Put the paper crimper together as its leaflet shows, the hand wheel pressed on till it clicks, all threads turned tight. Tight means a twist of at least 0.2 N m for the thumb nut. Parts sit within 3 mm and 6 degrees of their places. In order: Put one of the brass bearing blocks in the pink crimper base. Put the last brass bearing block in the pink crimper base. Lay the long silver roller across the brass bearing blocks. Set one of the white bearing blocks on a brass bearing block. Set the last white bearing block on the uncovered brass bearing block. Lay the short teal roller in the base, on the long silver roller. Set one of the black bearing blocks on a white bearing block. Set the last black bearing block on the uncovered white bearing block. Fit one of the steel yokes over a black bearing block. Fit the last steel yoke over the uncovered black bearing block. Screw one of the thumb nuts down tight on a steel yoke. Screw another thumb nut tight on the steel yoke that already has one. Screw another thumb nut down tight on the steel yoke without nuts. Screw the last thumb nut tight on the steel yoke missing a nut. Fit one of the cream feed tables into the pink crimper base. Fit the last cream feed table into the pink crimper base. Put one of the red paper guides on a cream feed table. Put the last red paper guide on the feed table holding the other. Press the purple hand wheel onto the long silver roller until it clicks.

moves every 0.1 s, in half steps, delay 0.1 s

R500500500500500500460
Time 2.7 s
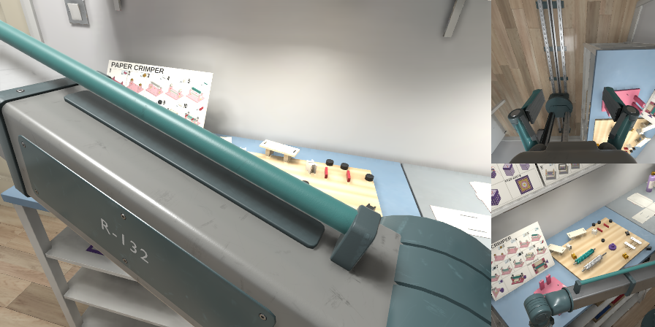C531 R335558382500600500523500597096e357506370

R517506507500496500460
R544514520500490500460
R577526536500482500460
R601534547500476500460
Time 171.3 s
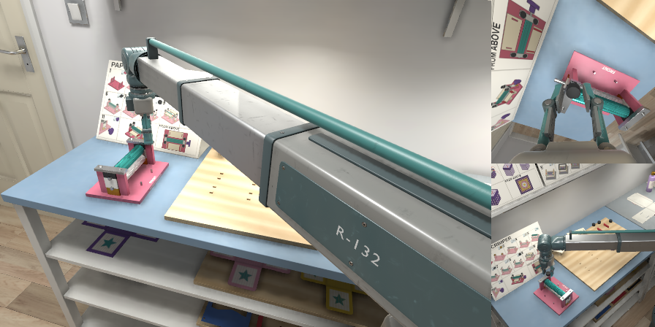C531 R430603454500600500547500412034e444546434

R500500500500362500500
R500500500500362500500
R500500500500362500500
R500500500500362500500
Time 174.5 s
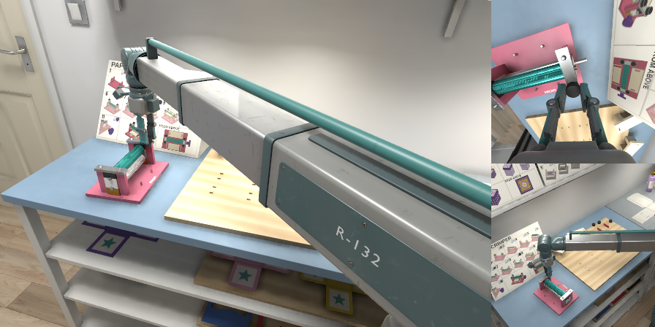C531 R430603454500600500555500584024e444547434

R501502503500634500500
R501502503501634498500
R501502503500636500500
R501502503500636500500
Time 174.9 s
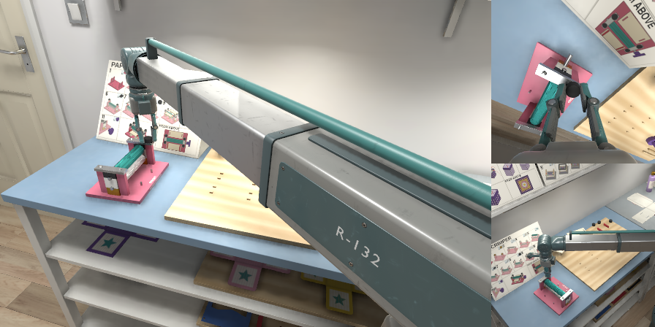C531 R430604454500600500595500532024e444547434

R501502503501634498500
R501502503501634498500
R501502503501634498500
R502502504501634498500
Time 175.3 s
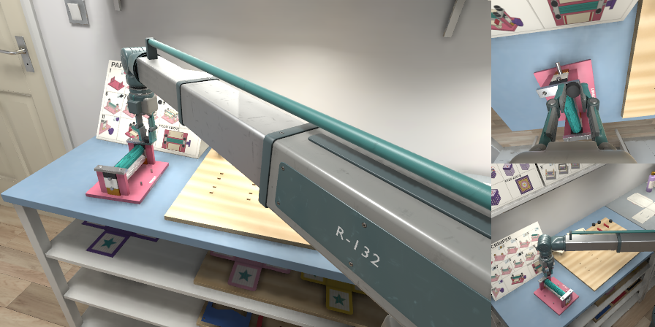C531 R430604454500600500585500448024e444547434

R503502502501634498500
R503502502500634500500
R503502502500632500500
R503502502500618500500
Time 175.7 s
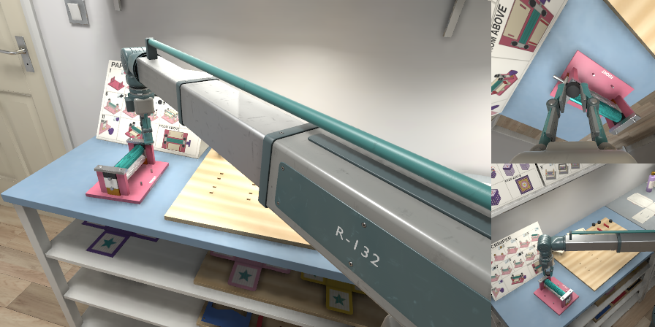C531 R429604454500600500526500403024e444547434

R503502502500598500500
R503502502501564498500
hold
hold
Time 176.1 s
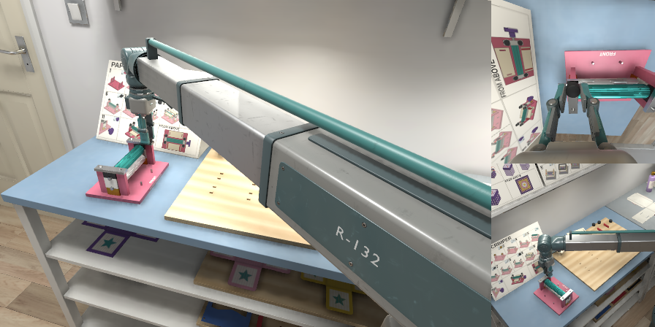C531 R430604454500600500483500401024e444547434

hold
hold
R502502501500514500500
R502502501500524500500
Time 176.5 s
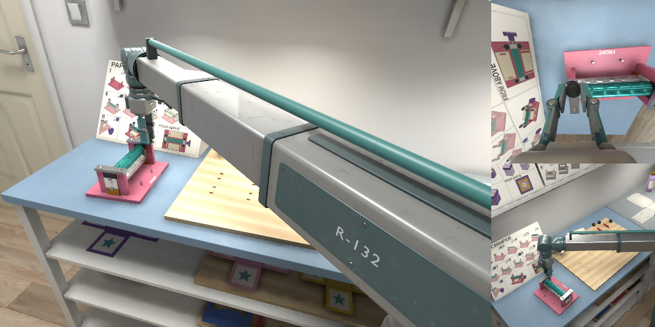C531 R430604454500600500480500402024e444547434

R502502501500524500500
hold
hold
hold
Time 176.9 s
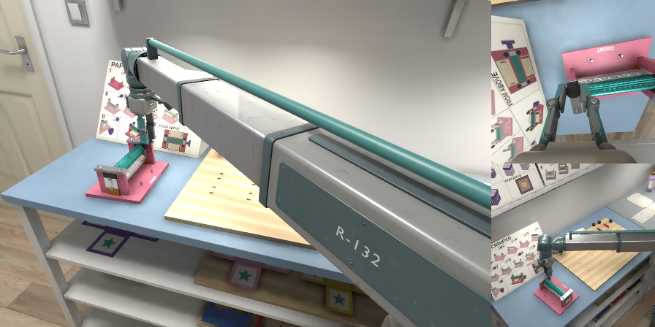C531 R430604454500600500471500404025e444547434

hold
R502502501500502500513
hold
hold
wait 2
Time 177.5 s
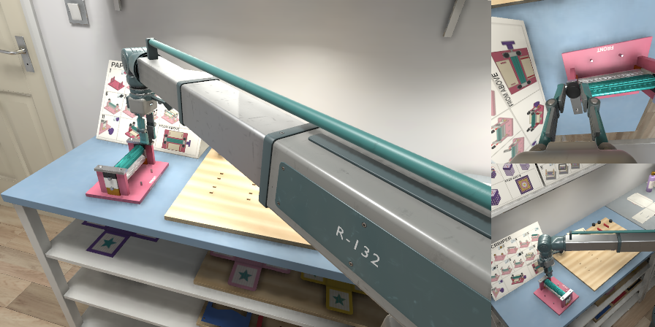C531 R430604455500600500470500404035e444547434

hold
hold
hold
R507468500500496500500
R518438502500492500506
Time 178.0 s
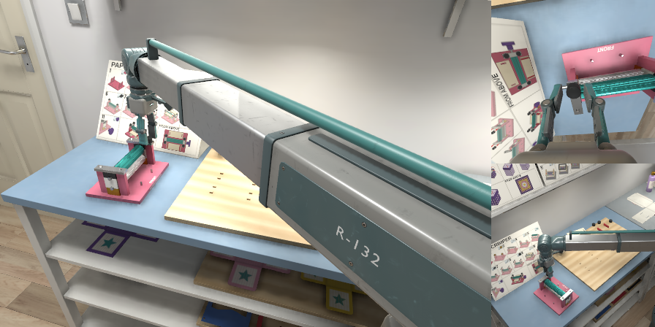C531 R430603454500600500471500404038e444546434

R552430505500478500500
R584446507500466500500
R609476509500456500500
R619498509500452500500
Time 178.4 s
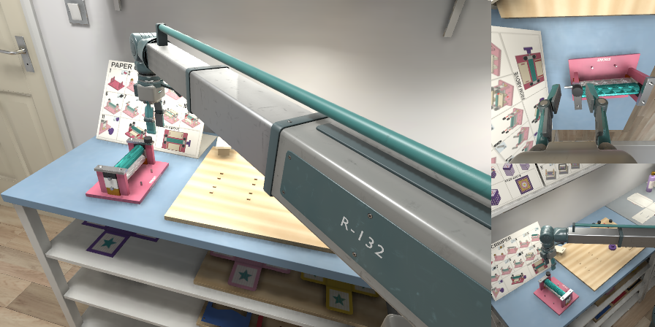C531 R441594455500600500486500401044e455538434

R623512509500450500500
R623516509500450500500
R622518511501448498500
R622516511501450498500
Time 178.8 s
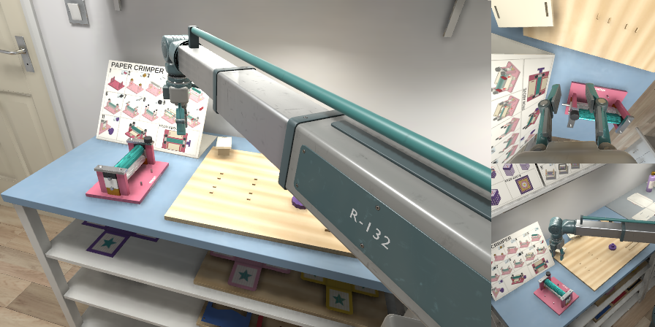C531 R462596457500600500515500401044e474539435

R622516511501450498500
R623516509498450499500
R623518509498448499500
R622518508498448499500
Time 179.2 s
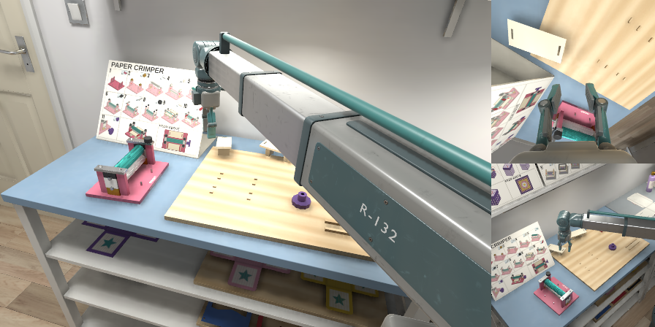C531 R482598458500600500543500410044e492542435

R623516509500450500500
R623516509500450500500
R623516509500450500500
R622516511501450498500
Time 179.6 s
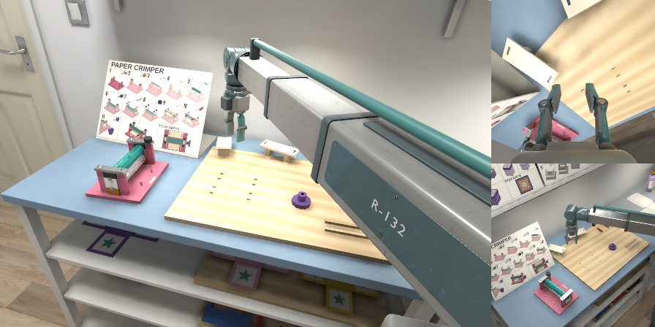C531 R503601460500600500567500426044e510544436

R622516511501450498500
R622516511501450498500
R623518509500448500500
R623518509500448500500
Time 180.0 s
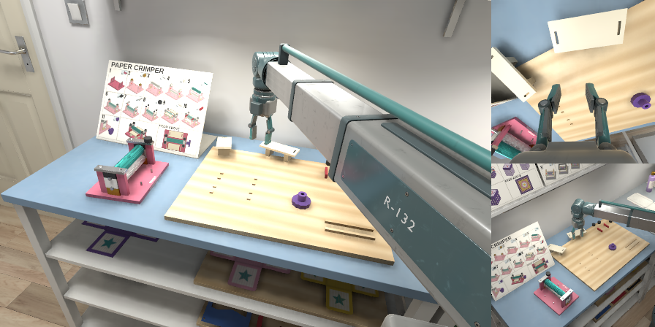C531 R520603461500600500584500445044e523546437

R623516509500448500500
R622516511500450500500
R622516511501450498500
R622516511501450498500
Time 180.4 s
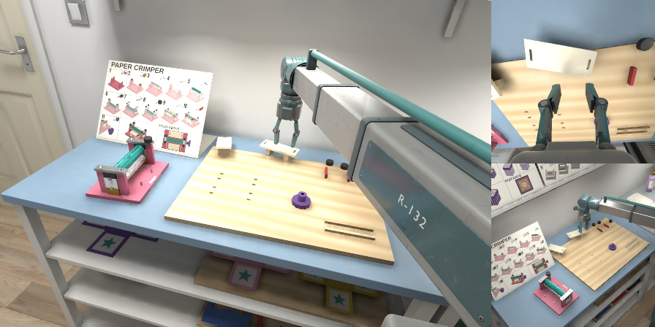C531 R544607463500600500597500476044e546549438

R623516509501450498500
R623516509498450499500
R620518510498450499500
R618516510498452499500
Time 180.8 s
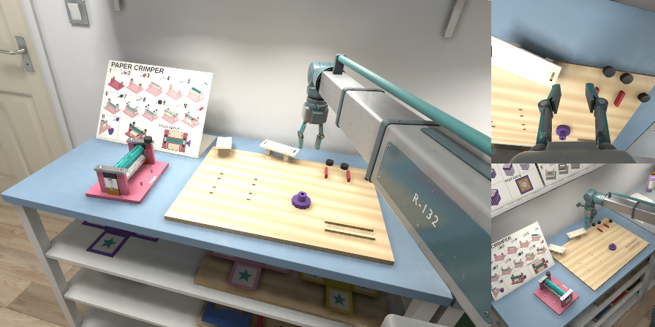C531 R564609465500600500600500505044e564552440

R603514508500458500500
R585510506500466500500
R553508504501478498500
R527504503501488498500
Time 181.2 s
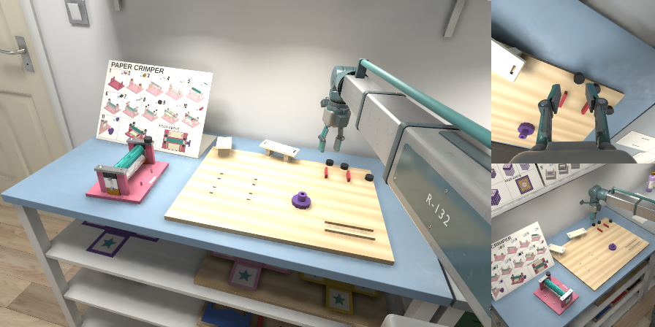C531 R578611465500600500597500524044e575553441

hold
hold
hold
R499522497
R499546497
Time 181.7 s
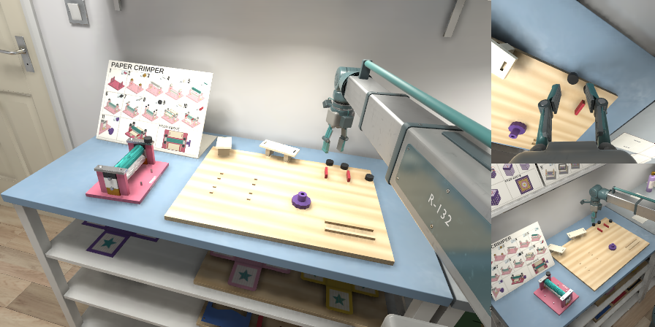C531 R580612466500600500596500528044e578554441

R501562498
R500560500
R500544500
R500526500
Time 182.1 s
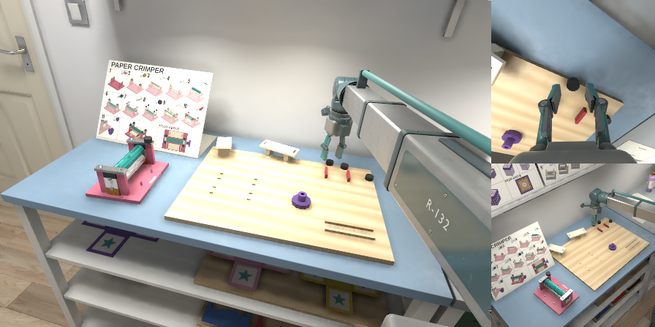C531 R580620465500600500596500528044e578561441

R500514500
R500506500
hold
R500500500500500500460
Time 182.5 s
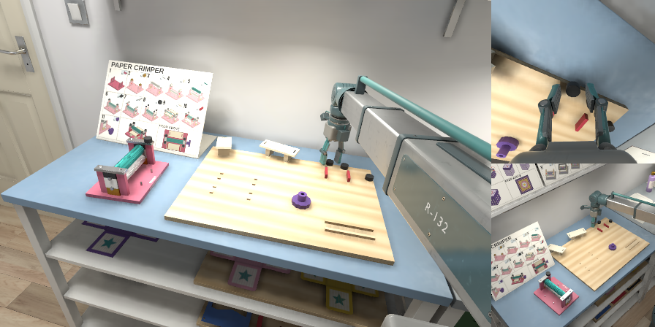C531 R580623466500600500596500528044e578564441

R500500500500500500460
R500500500500500500460
R500500500500500500461
hold
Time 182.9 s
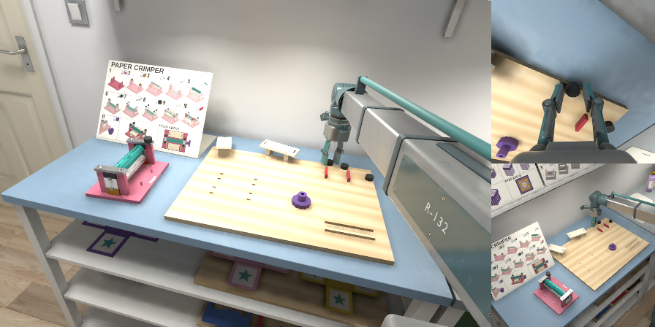C531 R580623466500600500596500528025e578564441

hold
hold
hold
R496468499
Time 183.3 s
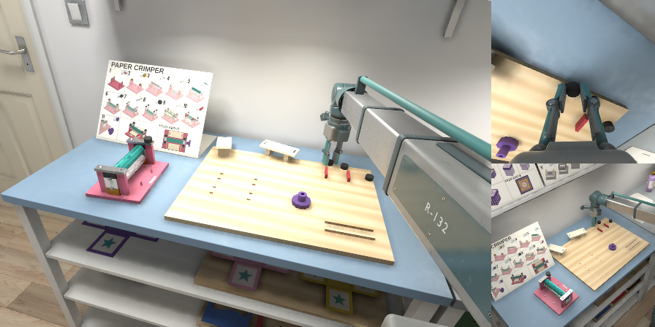C531 R580623466500600500596500528025e578564441

R488438500500496500500
R459416497500486500500
R427420495500472500500
R397440492500462500500
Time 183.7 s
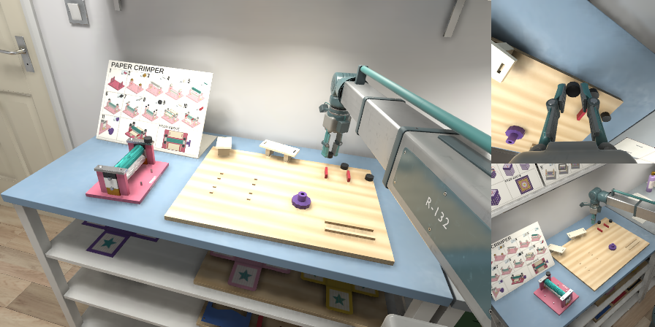C531 R575612465500600500594500534025e573554440

R380462493500456500500
R374478491500454500500
R371486492499452502500
R370488491499452502500
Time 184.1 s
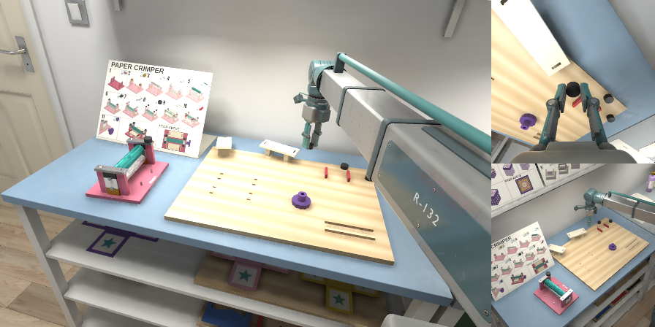C531 R554607464501600500582499557025e555550439

R368488492500452500500
R368488492500452500500
R368486492500452500500
R370486491499450502500
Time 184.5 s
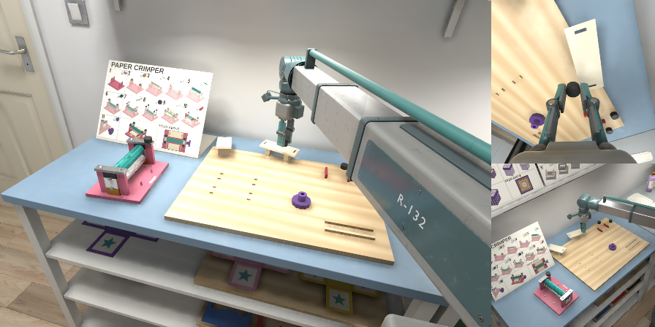C531 R533605463501600500563499577025e536548438

R370486491499450502500
R370488491500452500500
R370488491500452500500
R370488491500452500500
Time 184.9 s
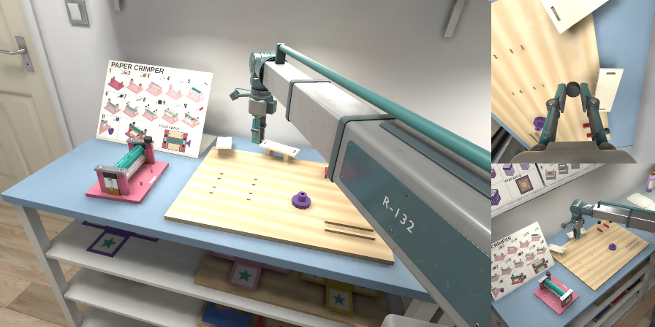C531 R511603462501600500539500592025e517546437

R370488491499452502500
R368488492499452502500
R368488492501452503500
R368486492502452501500
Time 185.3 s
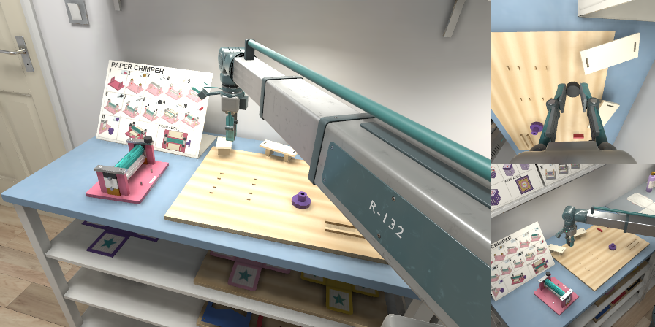C531 R489601460500600500512500599025e498544437

R370486491500452500500
R370486491500452500500
R370488491500452500500
R370488491500452500500
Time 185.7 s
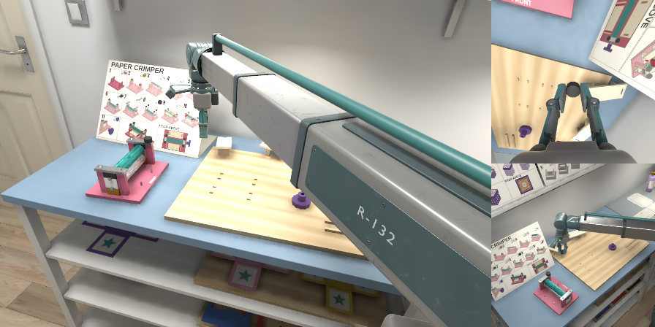C531 R467599459501600500484500599025e478542436

R370486491500452500500
R368486492499452502500
R368488492499452502500
R368488492499452502500
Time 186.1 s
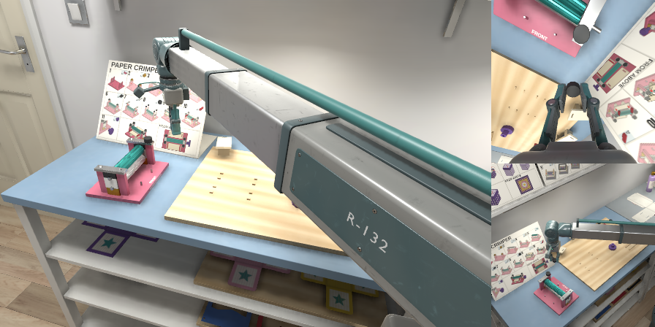C531 R445596458500600500458500591025e458540437

R370490491500452500500
R371494492502452501500
R378504492502454501500
R406524493499464502500
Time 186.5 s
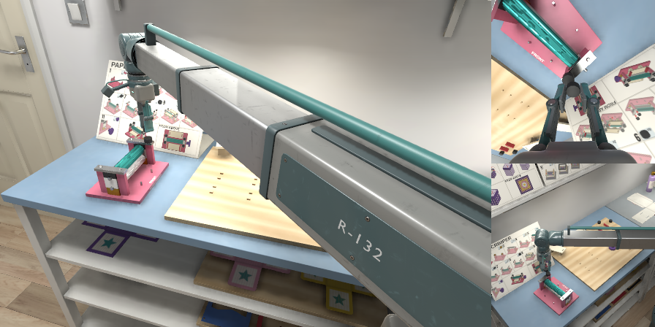C531 R424595457500600501435500576025e439539436

R437542494499476502500
R469538499
R487522498
R496506499
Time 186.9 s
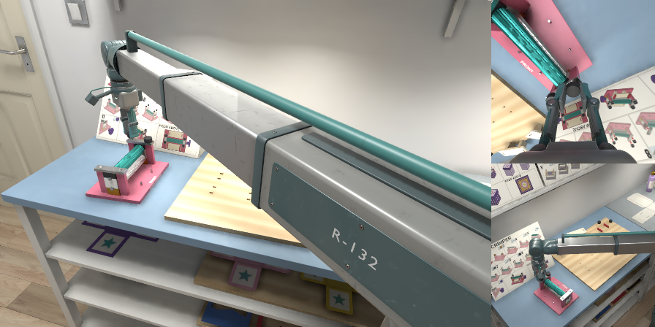C531 R416601456500600500427500568025e431544436

hold
hold
R500502500
R502504501499500502500
R501506503
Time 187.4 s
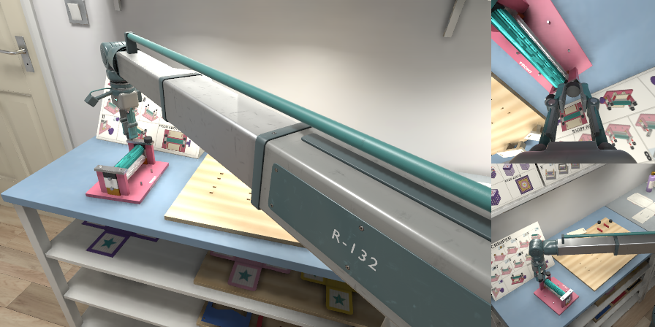C531 R416601456499600500427500568025e431544436

R501510503
hold
hold
hold
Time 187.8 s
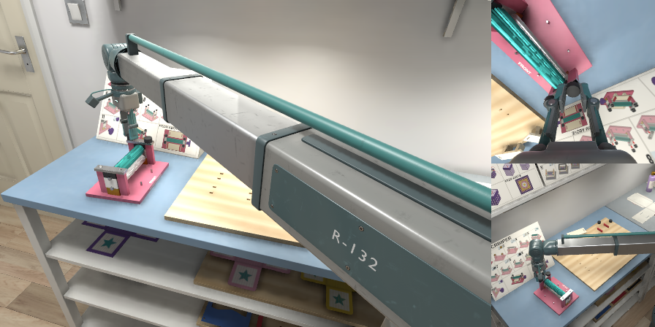C531 R416602456499600500427499568025e432545437

R500502500500528500500
R500502500500558500500
R500502500500596500500
R500502500500620500500
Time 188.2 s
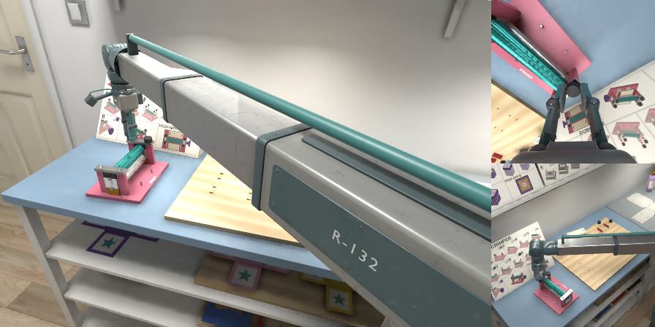C531 R416602456499600500447499585025e432545437

R500502500502636501500
R500502500502642501500
R500502500500644500500
R500502500500644500500
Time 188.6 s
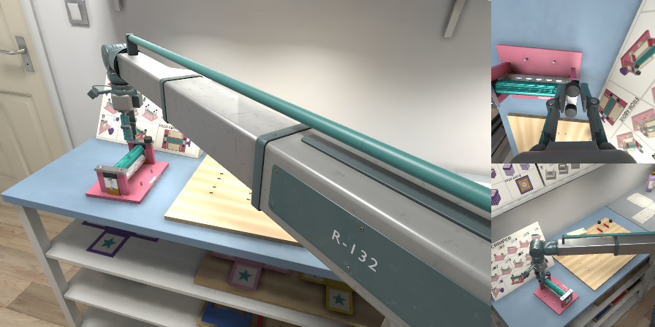C531 R416602456499600501523499597025e432545436

R500502500500644500500
R501502498500644500500
R501502498500646500500
R501502498501646498500
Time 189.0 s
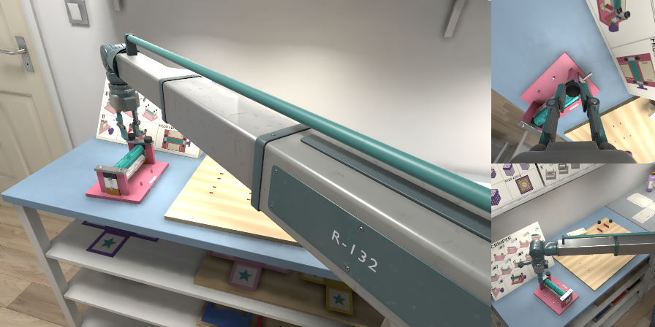C531 R416602456500600502587499549025e431545436

R501504498501646498500
R501504498500644500500
R501504498500644500500
R500504500500644500500
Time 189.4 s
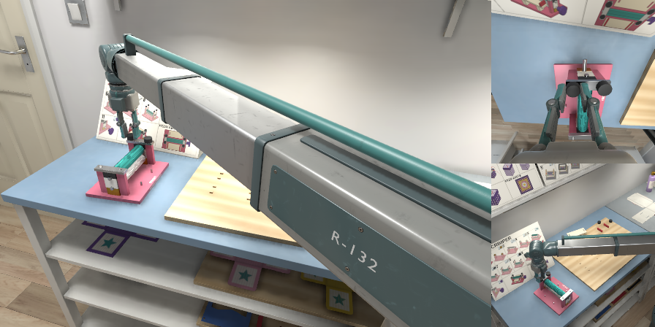C531 R416602456501600501598499478025e430545436

R500504500500646500500
R500504500500646500500
R501504498500646500500
R501504498500644500500
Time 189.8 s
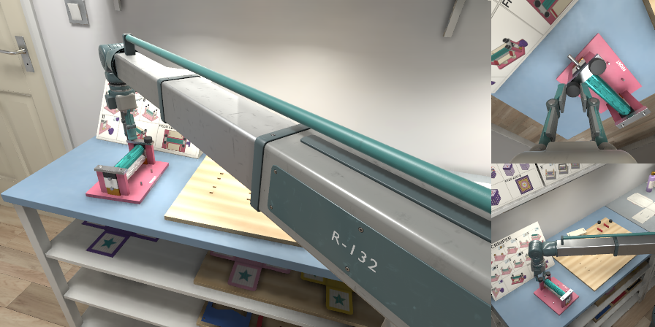C531 R416602456502600500540499409025e430545437

R501504498500644500500
R500504500500642500500
R500504500500626500500
R500504500500604500500
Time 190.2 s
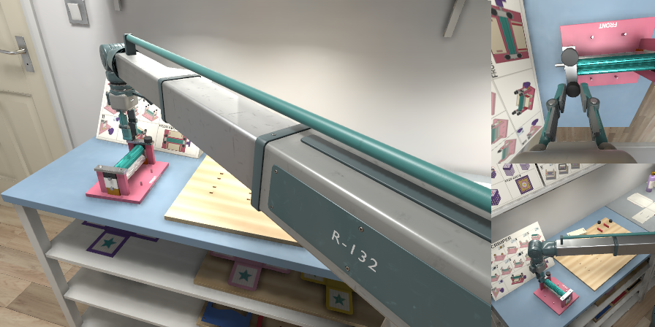C531 R416602456501600499463499407025e430546437

R501504498500568500500
hold
hold
hold
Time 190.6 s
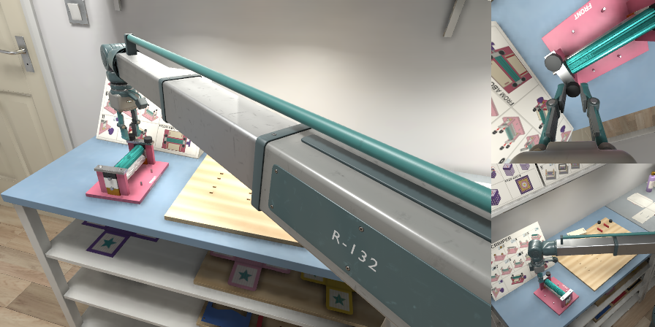C531 R416602456501600499437499422025e431546437

hold
hold
R500500500500500500500
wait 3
R500502500502472501510
R501502498502440501509
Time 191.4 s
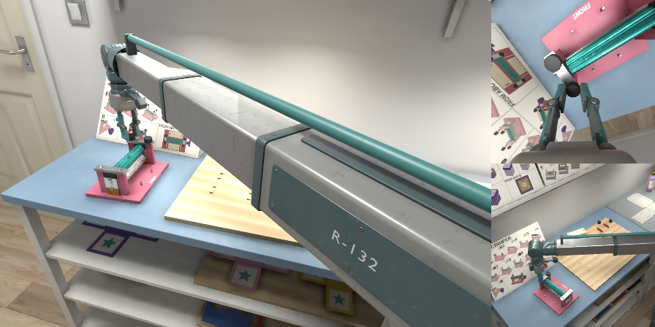C531 R416602456500600499437499422025e431545437

R501504498502404501500
R500502500502378501500
R500500500502364501500
R500500500502358501500
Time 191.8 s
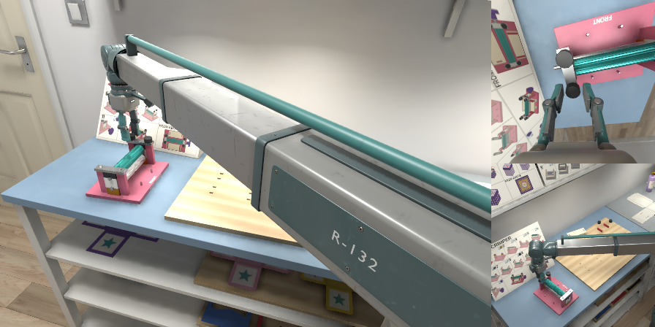C531 R416603456500600500486500401034e431546437

R500500500500356500500
R500500500500356500500
R500500500500356500500
R500500500500356500500
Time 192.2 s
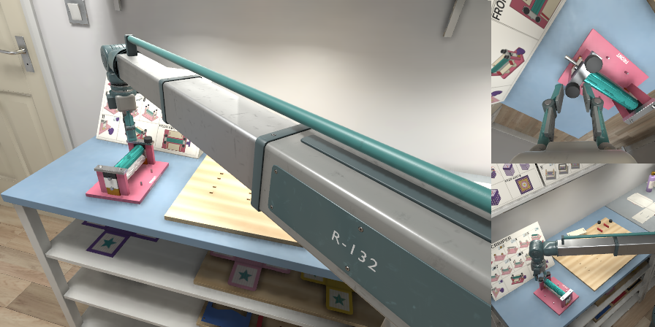C531 R416603456500600500563500422034e431546436

R500500500500354500500
R500500500500354500500
R500500500500354500500
R500500500500356500500
